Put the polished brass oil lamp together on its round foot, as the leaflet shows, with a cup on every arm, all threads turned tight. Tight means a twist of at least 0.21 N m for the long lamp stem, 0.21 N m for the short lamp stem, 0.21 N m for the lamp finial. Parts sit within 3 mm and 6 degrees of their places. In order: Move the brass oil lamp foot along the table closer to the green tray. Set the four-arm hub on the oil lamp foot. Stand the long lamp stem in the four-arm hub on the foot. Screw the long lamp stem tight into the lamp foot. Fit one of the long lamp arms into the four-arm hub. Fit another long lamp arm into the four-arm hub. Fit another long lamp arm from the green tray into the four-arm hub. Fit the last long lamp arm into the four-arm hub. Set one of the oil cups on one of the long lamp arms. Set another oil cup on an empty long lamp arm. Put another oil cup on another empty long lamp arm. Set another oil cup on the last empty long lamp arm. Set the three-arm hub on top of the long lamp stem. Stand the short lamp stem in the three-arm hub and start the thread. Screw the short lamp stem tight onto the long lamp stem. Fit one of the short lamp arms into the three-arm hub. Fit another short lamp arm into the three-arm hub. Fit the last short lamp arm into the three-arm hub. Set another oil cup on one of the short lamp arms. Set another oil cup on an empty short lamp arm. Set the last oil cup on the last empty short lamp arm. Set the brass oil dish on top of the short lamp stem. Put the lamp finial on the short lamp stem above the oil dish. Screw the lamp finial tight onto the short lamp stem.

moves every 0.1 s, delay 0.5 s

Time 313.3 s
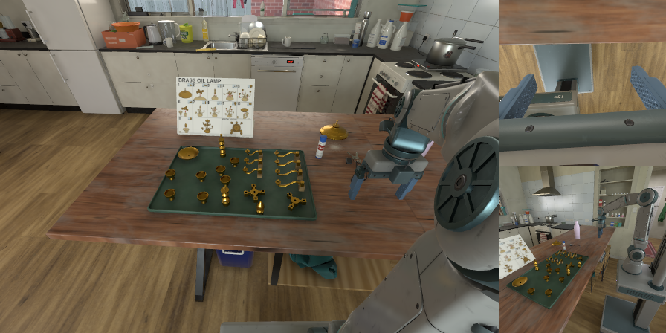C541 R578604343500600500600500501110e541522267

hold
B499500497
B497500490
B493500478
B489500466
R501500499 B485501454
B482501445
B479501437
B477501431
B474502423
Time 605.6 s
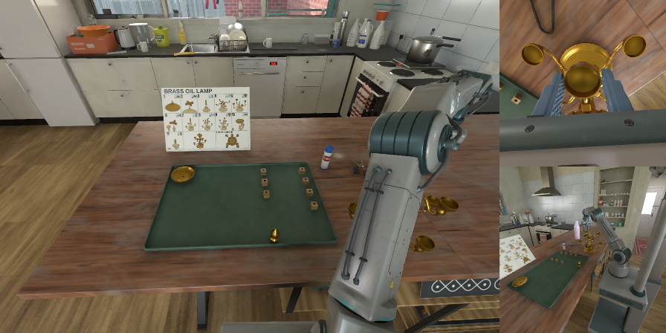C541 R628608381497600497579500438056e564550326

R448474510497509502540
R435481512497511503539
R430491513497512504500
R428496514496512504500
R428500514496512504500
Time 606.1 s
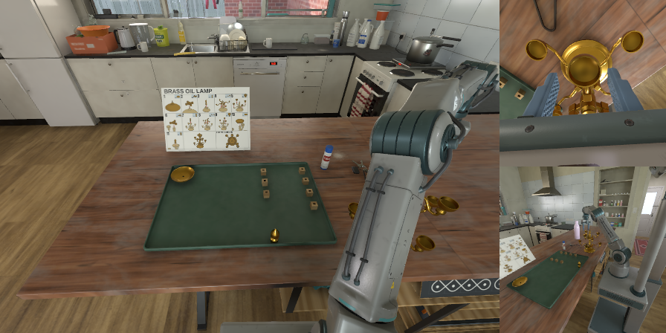C541 R626601382497600497578500438056e563549325

R428503514497512504500e466494496
R429506513498513504500
R429507513498513504500
R429508514497512505500
R429510514497512505500
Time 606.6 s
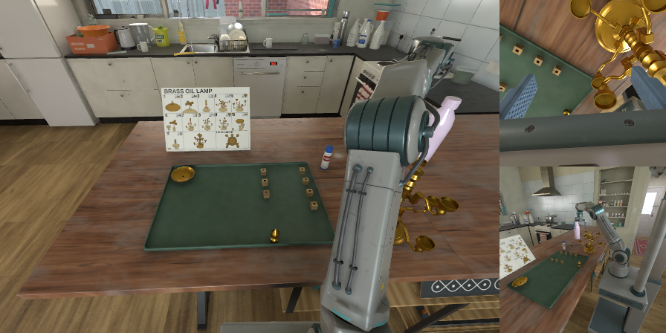C541 R592593388491599492564500423110e545542322

R429512514498512505500
R429512514499512505500
R429512513499512505500e473504500
R430514514499512504500
R430516514499512504500
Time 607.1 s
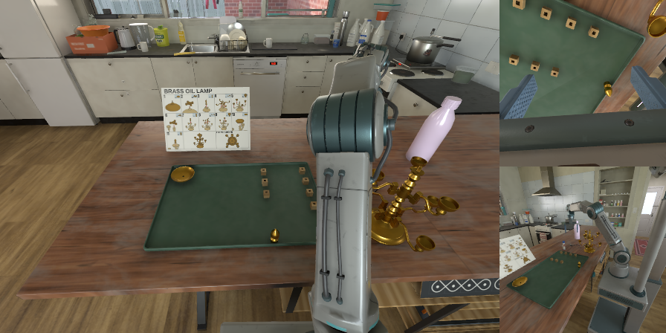C541 R556596395482598490546500411110e531540320

R431517514499512505500
R431517514499512505500
R430518515499512505500
R431519514500512505500
R432521514500512505500
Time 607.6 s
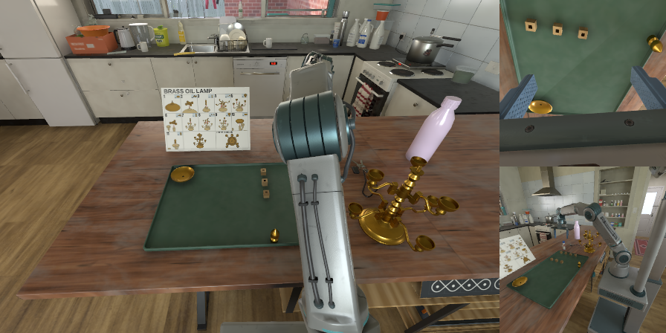C541 R524602401474596492528500404110e520541320

R433522514501512505500e472517505
R432524514501512505500e470521506
R433526514501512504500e471523507
R435527514501511504500e474525508
R437529515501511505500e474528509
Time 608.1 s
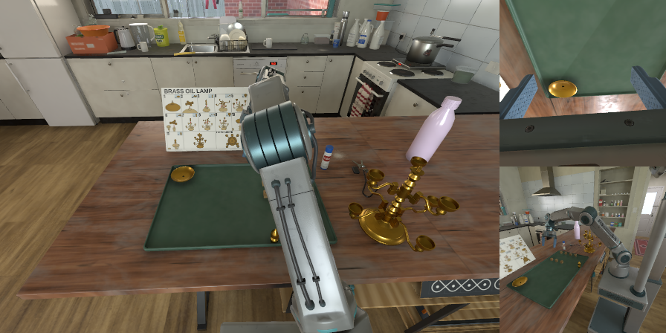C541 R490611407465594496507499400110e508547322

R437533514501511505500
R441538514502511504500
R445543512502510504500
R459543510502507503500
R474539506501504502500
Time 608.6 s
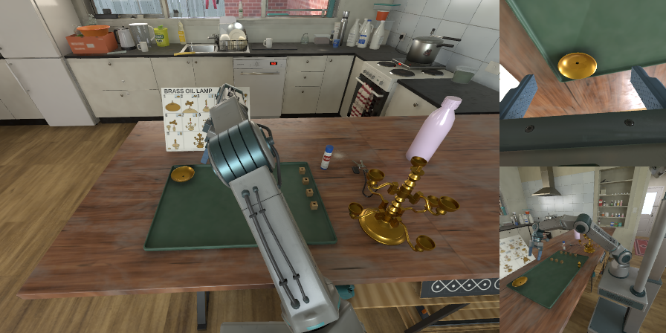C541 R456623414459591505487499401110e495558326

R490526504501502501500
R498511502
hold
hold
R501500500
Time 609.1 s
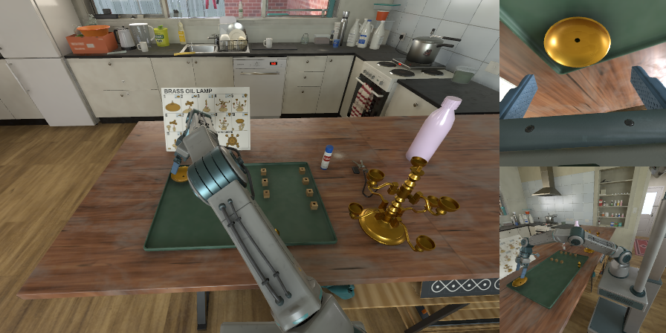C541 R428642420455588513470499405110e483575330

R501503501
R502510502
R503518504
R502524503501501500500
R501523502
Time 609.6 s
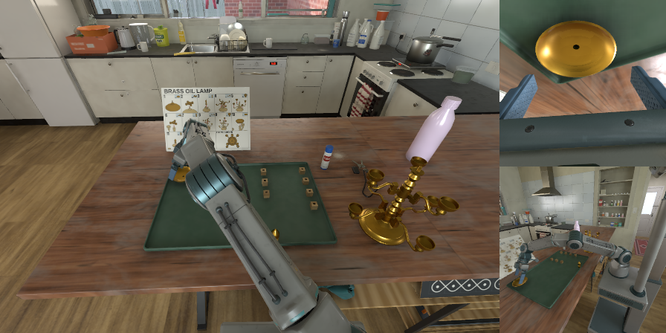C541 R425649421454588515469499405110e481579331

R500514500
hold
hold
R500500500500500499460
R500500500500500499460
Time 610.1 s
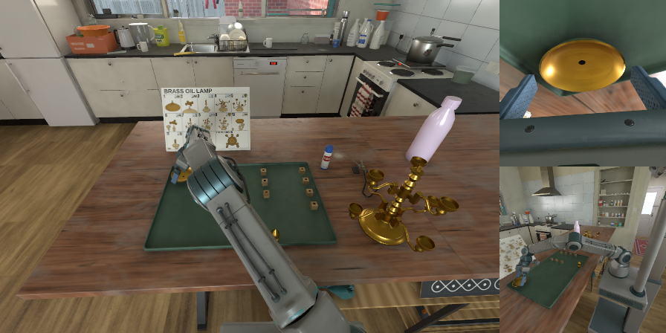C541 R426656422454588516468500405110e481582333

R500500500500500500460
R500500500500500500490
R500500500500500500490
R500500500500500500490
hold
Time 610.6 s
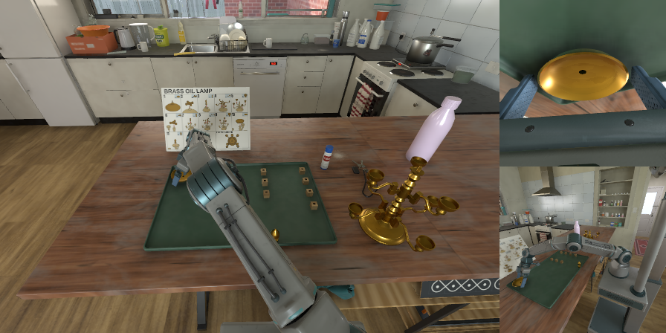C541 R426659422455588516468500405097e481583333

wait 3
R502486499
R506470498
R517452493e506467487
R530445488e511456482
R541446483e517449478
R549451481e522450476
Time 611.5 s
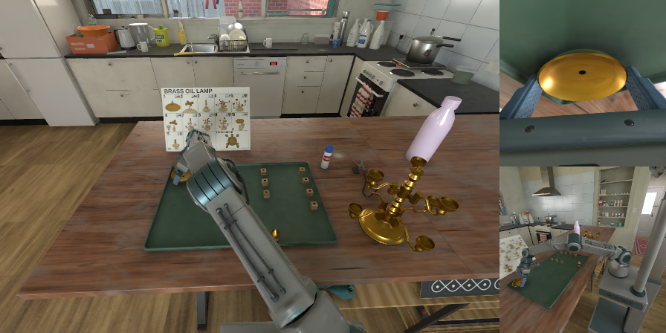C541 R426659422455588516468500405095e481582333

R555459478e524453475
R558463477
R560467476
R561469476
R562472476
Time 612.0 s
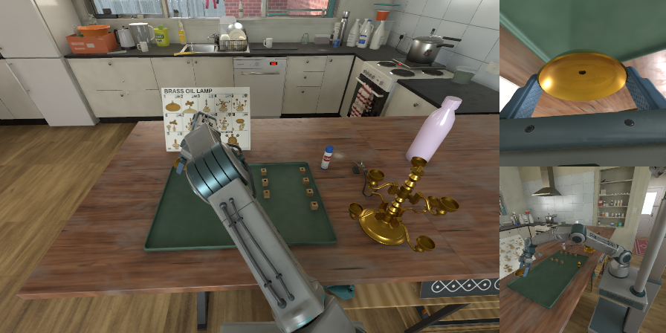C541 R439636417455588516468500405095e487561324

R562473476
R563475475
R564477475e529478477
R565479474e528481478
R564480475
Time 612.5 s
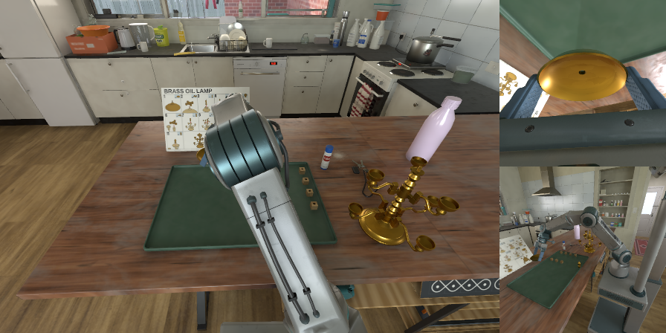C541 R467619406455588516468501405095e502542311

R565481475
R565481475
R566482474500501500500
R565483474
R566484474
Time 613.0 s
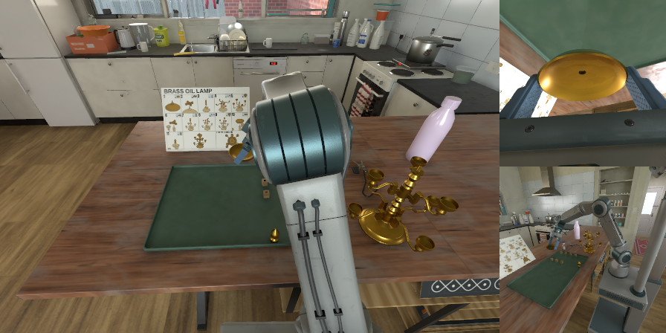C541 R495609395455588516468500405095e514532302

R566485475
R566486474
R565486474
R565488474e510502508
R566488475
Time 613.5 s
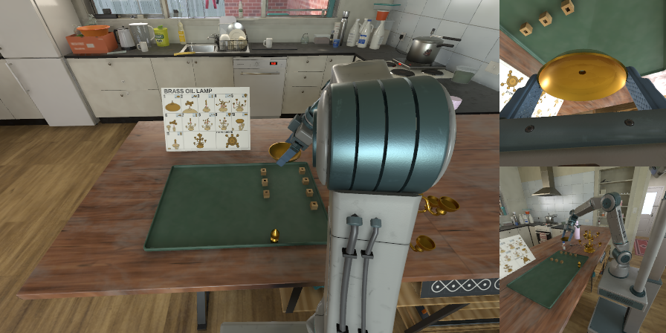C541 R530599381454587516467501406095e530526291

R566489475
R566490474
R566491473
R565492474
R566494474
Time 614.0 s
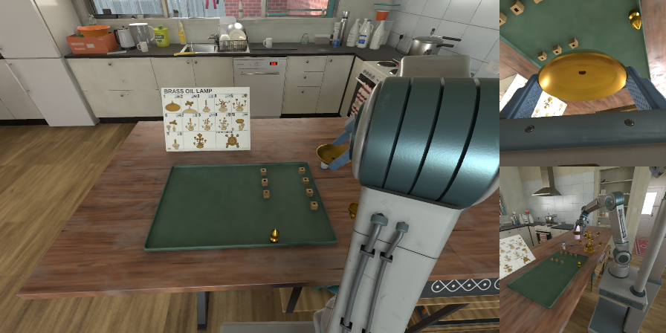C541 R563592369454587516467501406095e536526292

R563496475
R552500479
R538503485
R520503492
R507501497
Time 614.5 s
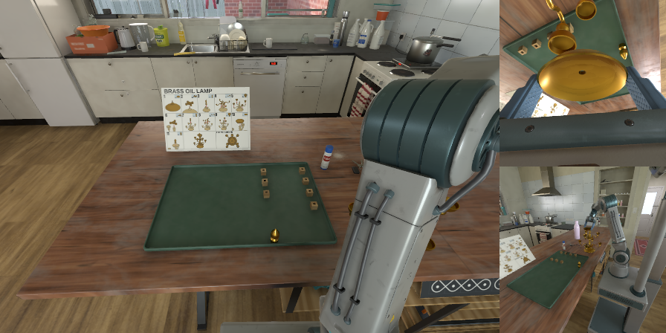C541 R595588356454587516467500406095e549531303

hold
hold
hold
R499500510499501500500
R496500519
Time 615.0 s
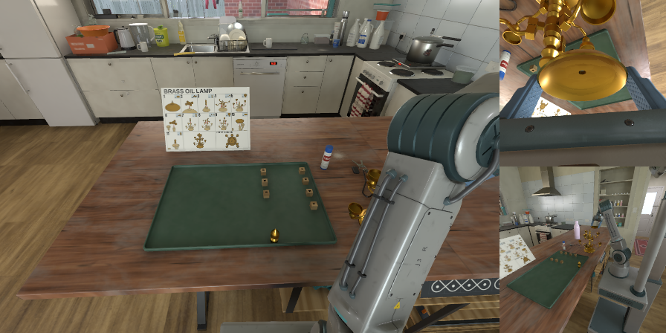C541 R615588348454587516467500406095e559536308

R495501526e499508514
R495501525
R495503524
R495505521500501500500
R497504514
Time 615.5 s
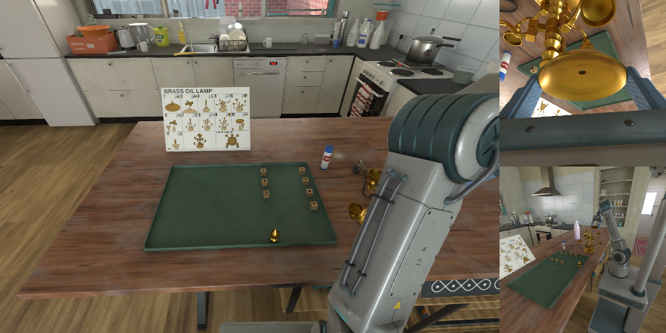C541 R615588349455588516467500406095e560536309

hold
hold
hold
hold
R500500499
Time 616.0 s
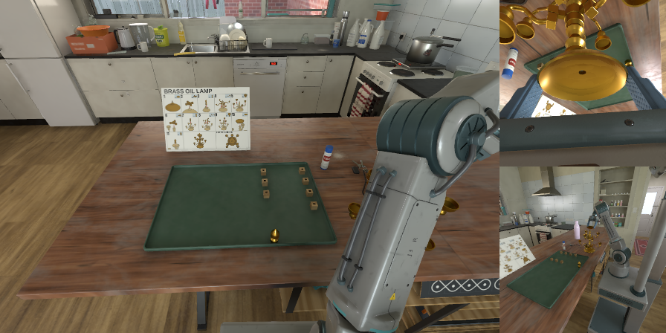C541 R613590361455588516466499406095e560540315

R499502499501499500500
R499504499
R499505500
R500505500
R500505500
R500505500
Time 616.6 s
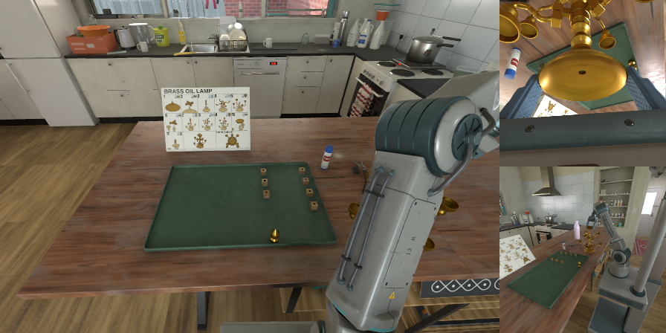C541 R612591362455588516465499406095e559540315

R500506500
R500506500
R500505500
R500503500
hold
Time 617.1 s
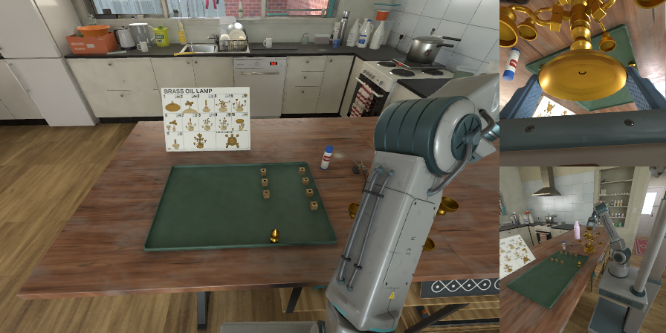C541 R612593362455588516466500406095e559540316

R500500499
hold
hold
R500500500
hold
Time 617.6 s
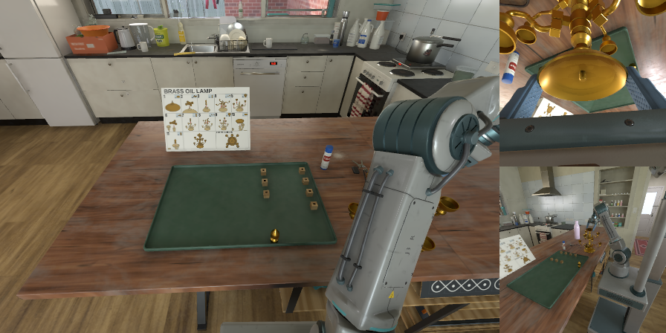C541 R612596363455588516466500406095e559541316

R500501500500500500515
hold
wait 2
R499493500
R498480500500499499500
R491468498500495498500
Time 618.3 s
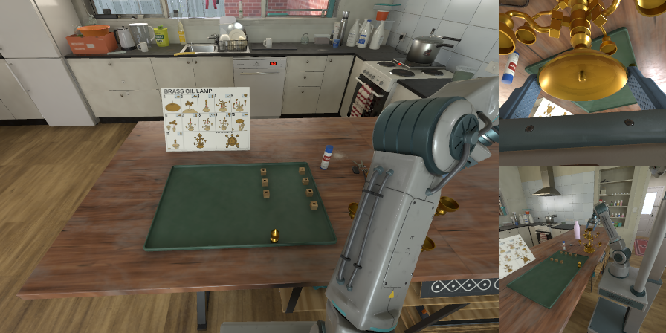C541 R612596362455588516466500406110e559541316

R479464495499488497500
R464471492499480495460
R452484490499473493460e465481479
R444496488499469492460e460479472
R442505488500467491476
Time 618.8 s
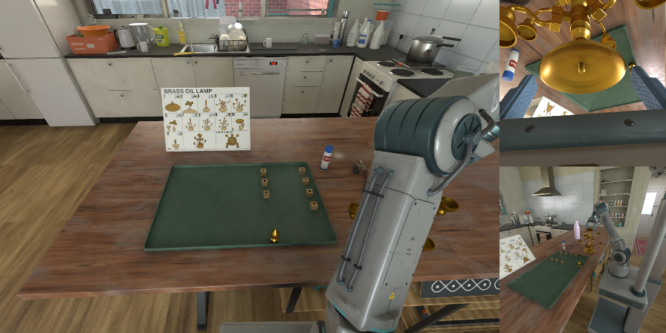C541 R612592362455588516467500406110e559540315

R443512489501467491500
R443518489502467492500
R443522490503467492500
R443526491504467492500
R443529491505467493500
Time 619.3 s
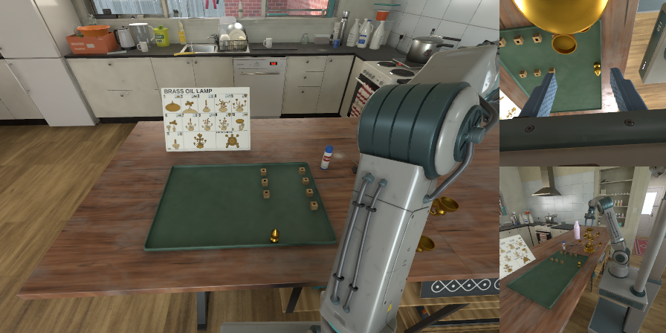C541 R591583358463593498507501400049e546532306

R443532492505467493500
R444535492506467494500
R445539493507468495500
R447543493507470496500
R449547495507471497500
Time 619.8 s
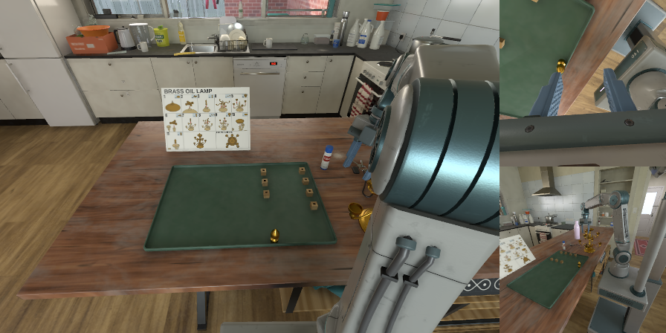C541 R562593353482597487561500421047e537524283

R453551495507474498500
R459555496506477499500
R469554497505483500500
R481547499503490501500
R492533499502495501500
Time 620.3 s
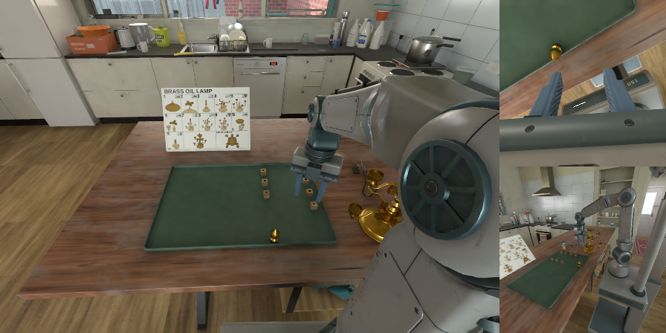C541 R532615349499600493595499469047e537522272

R498516500
R500504500
hold
hold
R500511500
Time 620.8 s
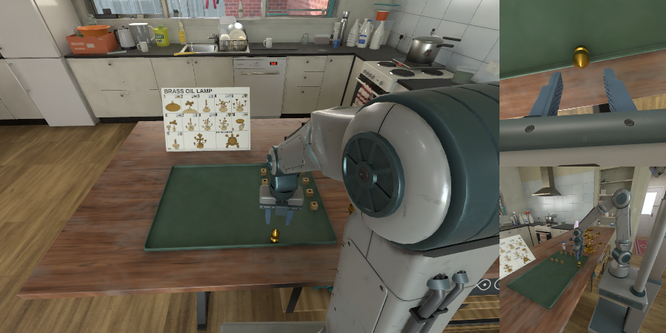C541 R519639347500600500600500496047e529523280

R500522500499501500500
R500529500
R500527500
R501526499e485508519
R500524500
R500515501
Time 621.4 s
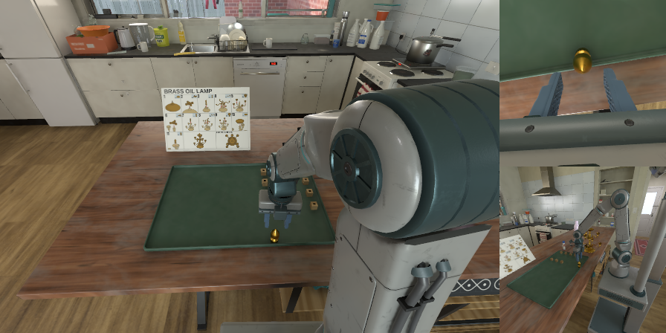C541 R519641347500600501600500496047e528524282

hold
R501500499
hold
R500500500500500500460
R500500500500500500460
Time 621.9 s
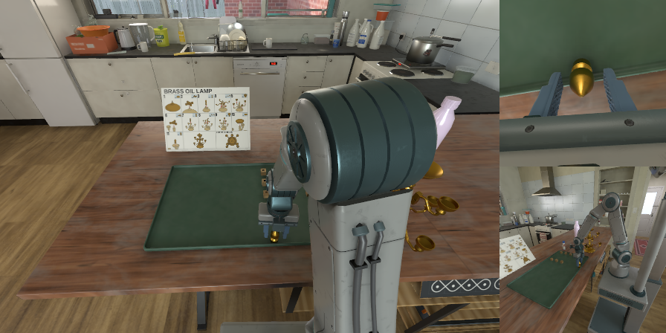C541 R519655347500600499600500495047e521527292

R500500500500500500462
R500500500
hold
hold
R501486500500499500500
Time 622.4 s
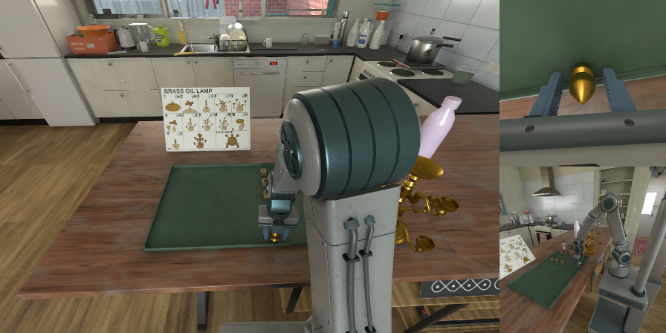C541 R519656347500600500600500495028e520528293

R503470501500498500500
R509451501500495500500
R517440502500490500500
R527437504500485500500
R536439506500480500500
R543444507500477500500
R547447508500474499500
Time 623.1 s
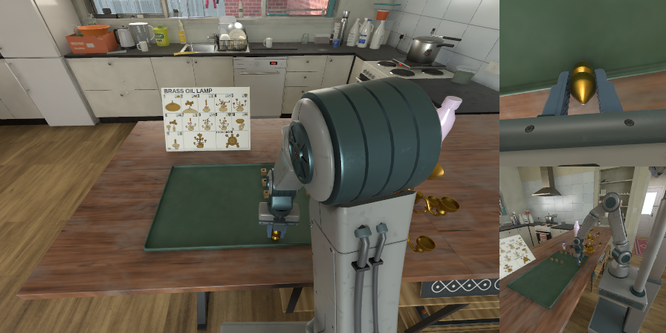C541 R519651347500600500600500497028e523526289

R551451508500471499500
R553454508500469499500
R556458509500468500500
R558461509500467500500
R559464510500467499500
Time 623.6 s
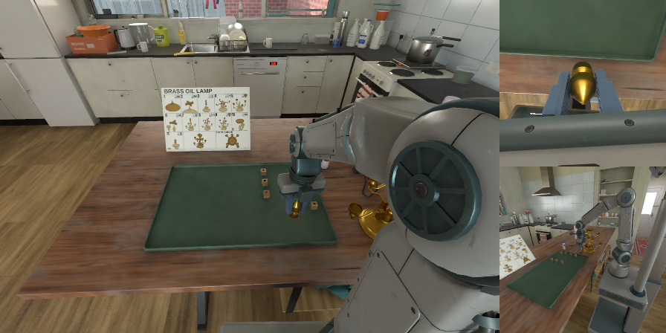C541 R535619349500600500596500528028e538522270

R559467510501466499500
R559470509501466499500
R560474509500466499500
R560478510500465499500
R559482510500465499500e506512548
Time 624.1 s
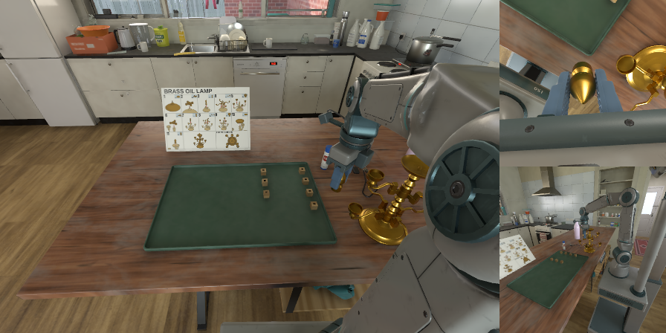C541 R562598354500600500568500573028e540522271

R558488509501466499500
R554495508501469500500
R542506506500476500500
R527514504500484499500
R511511502
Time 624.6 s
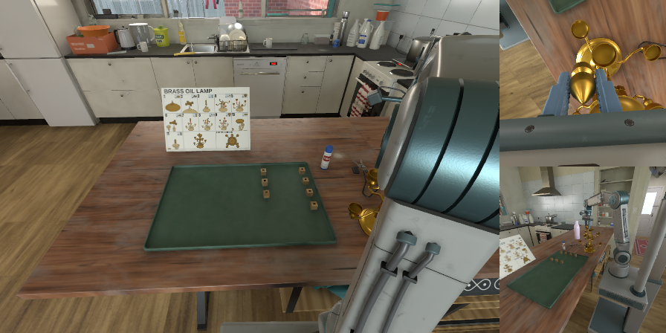C541 R592584359500600500516500599028e540525291

hold
R500499500500500500500
hold
hold
R500501499
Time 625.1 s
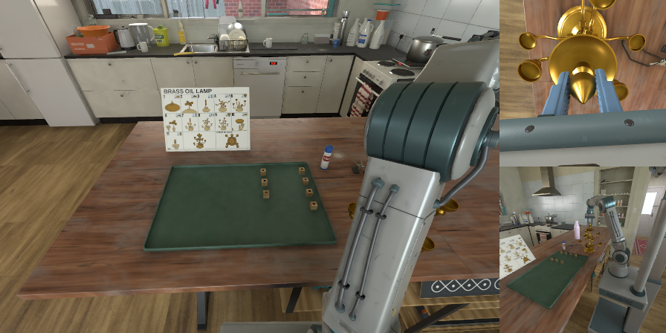C541 R612585362499600500476499597028e546531303

R500503499
R500504500
R499504501
R499505500
R500505500
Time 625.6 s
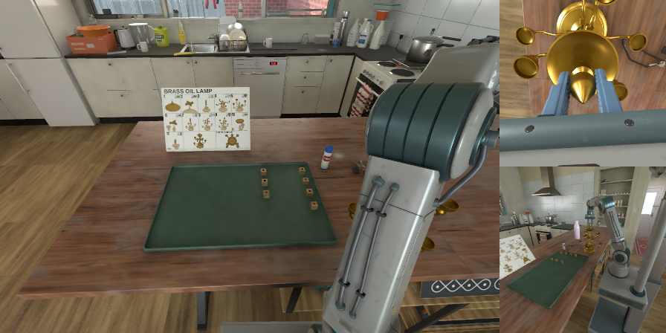C541 R613586362500600501474499597028e547531304

R500505499
R500505500
R500505500
R500505500
R500504500
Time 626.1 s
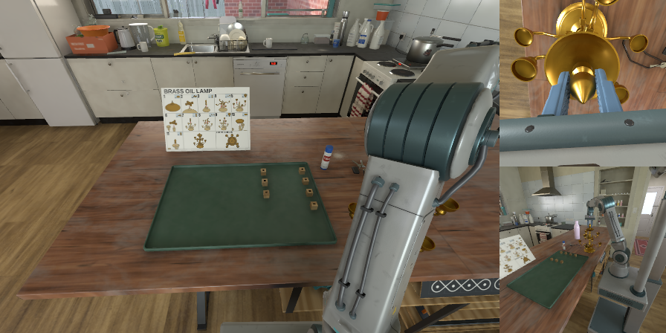C541 R613589362500600501474499597028e547531304

hold
hold
R500499500
hold
hold
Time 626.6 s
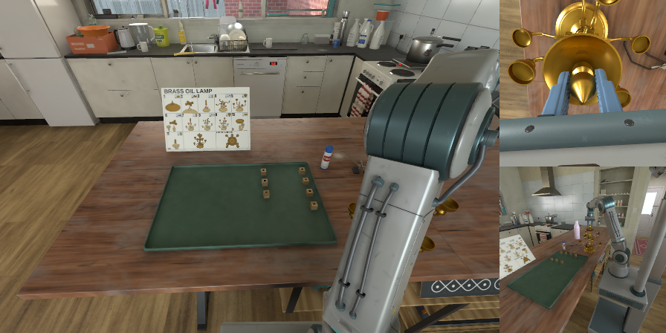C541 R613591362500600501474499597028e547531304

hold
R500501500500523500504
R500502500500546501500
R499502500500559501500
R499502500500559501500e491505512
R499502500500560501500
R499502500499560501500
R499502500499560501500e491507514
R499502499499560501500
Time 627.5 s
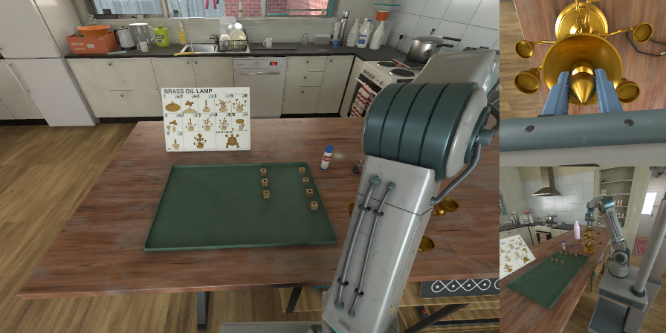C541 R613591362500600501503499600028e546531305

R499502499499560501500e489510518
R499502499500560502500
R499502500500560502500
R499502500500560502500e491514520
R499502500499560502500
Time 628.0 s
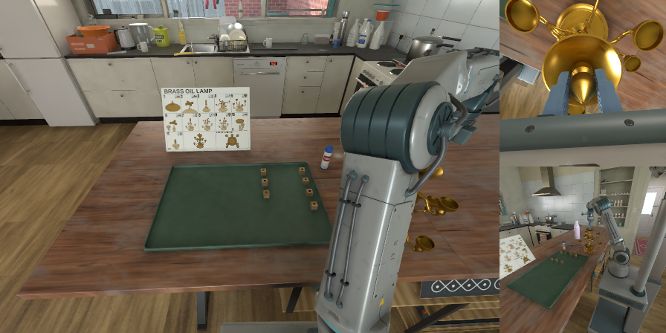C541 R613591362500600501587499549028e542534310

R499502500500560502500
R499501500500560501500e492516521
R499501500500560501500
R499501500500560501500e494520522
R499501500500560501500
